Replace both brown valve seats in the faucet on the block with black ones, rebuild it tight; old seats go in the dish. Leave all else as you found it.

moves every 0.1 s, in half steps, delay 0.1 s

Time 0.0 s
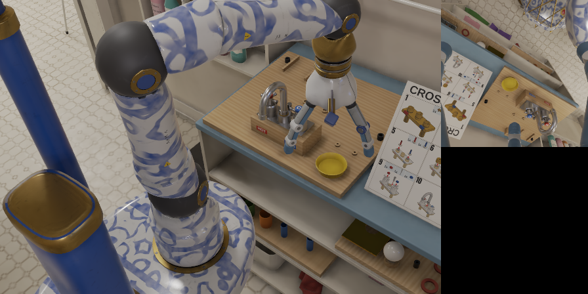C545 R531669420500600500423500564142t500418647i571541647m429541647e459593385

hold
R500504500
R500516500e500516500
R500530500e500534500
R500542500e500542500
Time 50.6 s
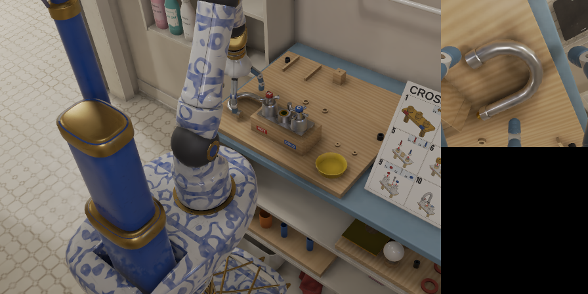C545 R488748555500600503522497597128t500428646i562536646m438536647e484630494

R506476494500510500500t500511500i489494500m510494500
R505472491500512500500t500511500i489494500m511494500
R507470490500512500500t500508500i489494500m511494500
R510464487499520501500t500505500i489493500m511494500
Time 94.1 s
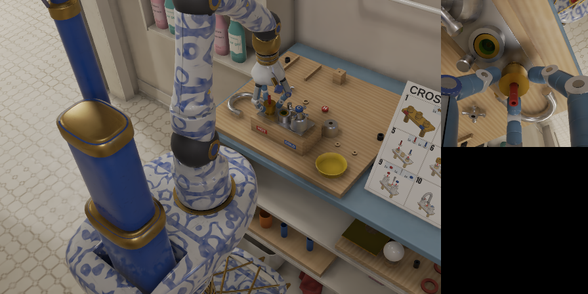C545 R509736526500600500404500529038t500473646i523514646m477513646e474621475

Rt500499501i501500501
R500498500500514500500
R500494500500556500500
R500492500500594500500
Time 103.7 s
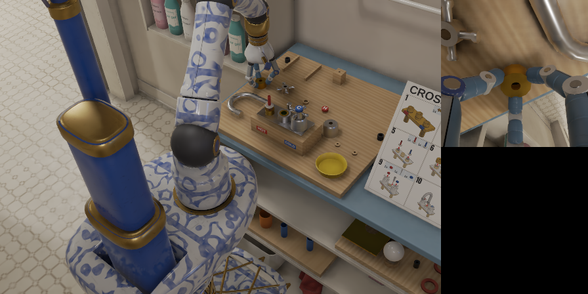C545 R506754577501600500404501530029t500478646i521512646m482512646e481644515

Rm499501500
Rt500499500i501501500
Rt500499500i501501500m499501500
Rt500497500i503502500m497502500
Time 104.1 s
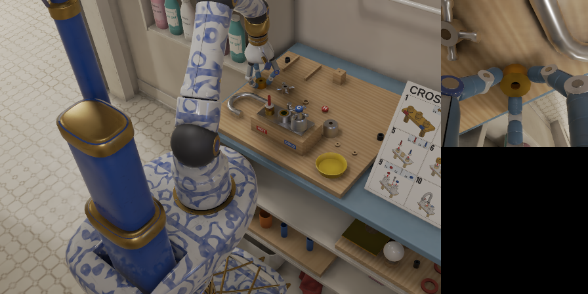C545 R506754577501600500404501530034t500476647i523513647m480513646e481644515

Rt500497500
hold
Rt500498500m498501500
R500498500m498500500
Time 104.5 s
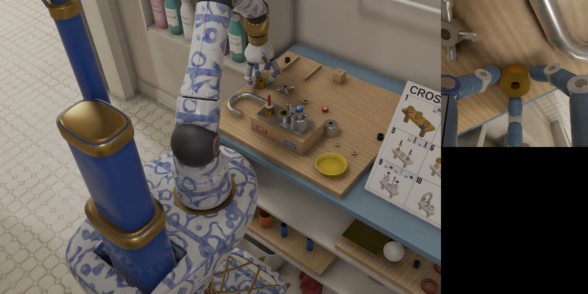C545 R506754577501600500404501530040t500472647i526514647m477515646e481644515

R500480500
R500456497500502500500t500499500
R501438479500520500500m499500500e481466468
R503428453500540500500e474454452
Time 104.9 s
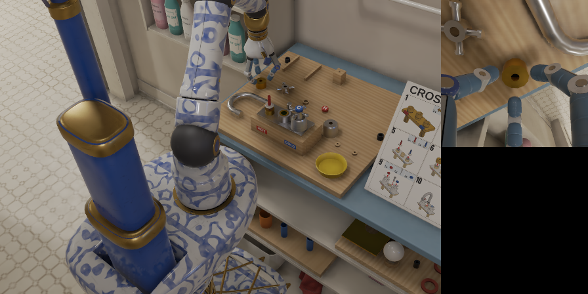C545 R506746575501600500407501536042t500471647i526514647m475514646e479640511

R506426428500552500500
R505428411499560501500
R506434398499564501500
R506442392499564501500
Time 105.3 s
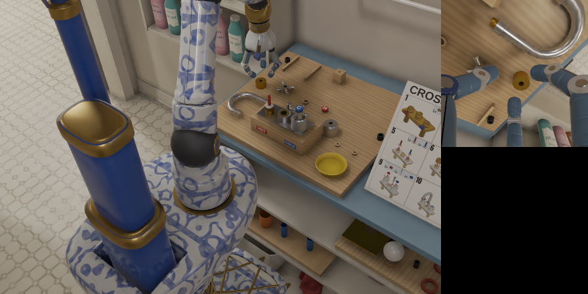C545 R508730556501600501431500572042t500471647i526514647m475514646e473627494

R506448390499566501500
R508456388499570501500
R506474398499568501500
R505494414497560503500
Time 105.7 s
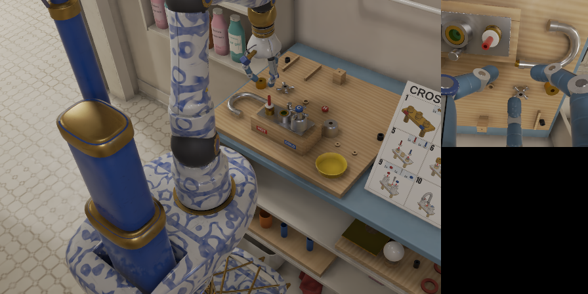C545 R509721533501600502475498597042t500471647i526514647m475514646e469620472

R505522446496542501500
R502546477497524500500
R501550493
R500538497
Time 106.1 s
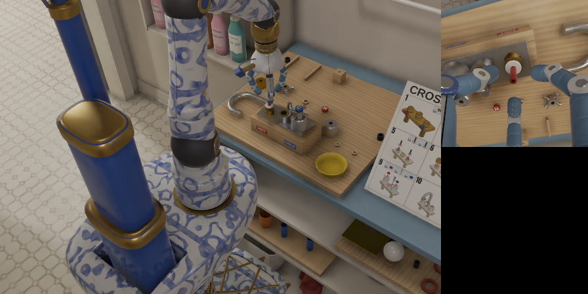C545 R509729526500600501496499600042t500471647i526514647m475514646e469620472

R500522497
R500508500
hold
hold
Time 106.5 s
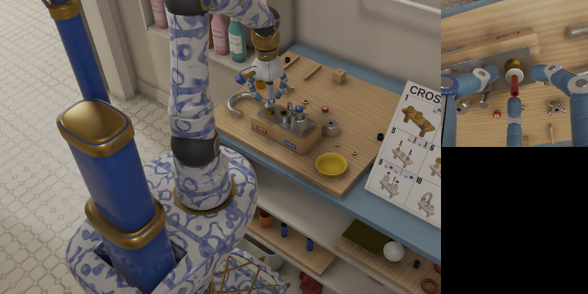C545 R509732526500600500496500600042t500471647i526514647m475514646e470620474

Rt500502500i498499500m501500500
R501500501t500505500i495498500m504498500
Rt500505500
Rt500505500i495498500m504498500
Rt500505500i496497500m504498500
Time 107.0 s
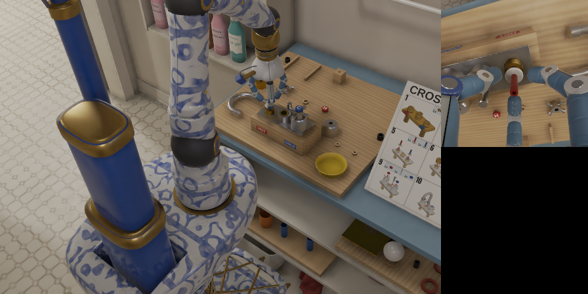C545 R509732526500600500496500600033t500476647i521512647m478513646e470620474

Rt500505500i496497500m504498500
Rt500505500i496497500m504498500
Rt500505500i495498500m504497500
Rt500505500i495498500m504497500
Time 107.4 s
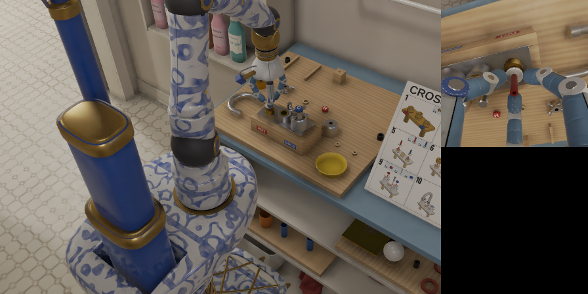C545 R509732526500600500496500600021t500483647i516509647m483510647e470620474

R500498500497500500500t500505500i495497500m504497500
Rt500505500i495497500m504498500
R500500500500500500500t500505500i495497500m504498500
Rt500505500i495497500m504498500
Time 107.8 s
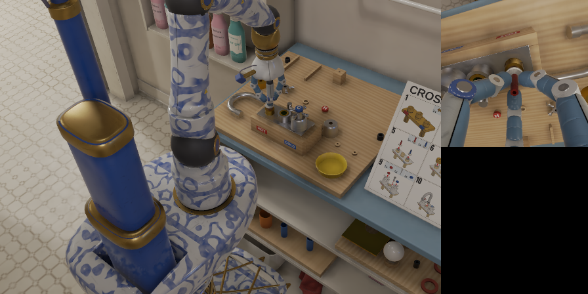C545 R509732526500600499496501600009t500489647i511506647m487507647e470620474

Rt500505500i495497500m504497500
Rt500501500i498499499m501500500
Rt500504497i494497496m505497497
Rt500507495i490494493m509495494
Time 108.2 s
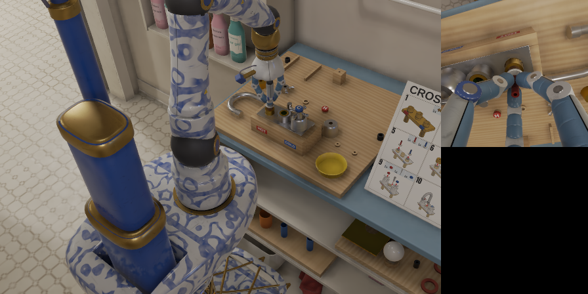C545 R509732526500600500496500600006t500491647i509505647m489506647e470620474

R500498500t500509495i488493493m512493493
R500482500i489493493m511494494
R503468503
R517476514t500505498i493495496m507496496
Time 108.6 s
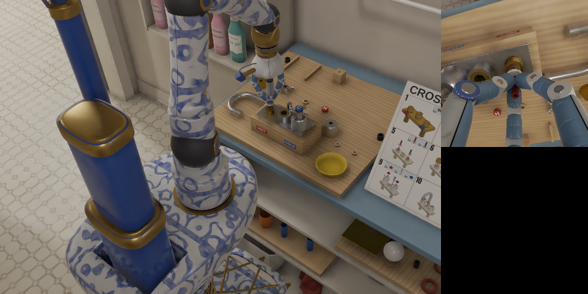C545 R510728526500600500496500600004t500492646i508505646m489506646e470620472

R533496529
R549518541
R559532551t500506497i492496496
R570544559
